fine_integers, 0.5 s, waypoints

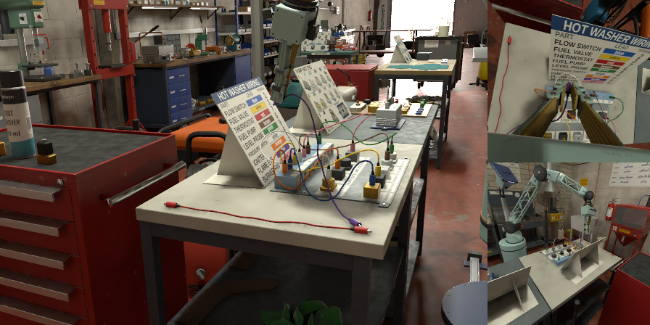R 688 -549 1125, -13 -34 -93, -96 -21 21, 13. Base. Camera 1791 190 1315, -75 -59 -28, -61 79 -3
68756,-54920,112547,21921,-17087,1541,1329,0,0,0

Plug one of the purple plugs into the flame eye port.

52211,-49292,109118,25407,-19534,-4695,0,-4,-5,-1
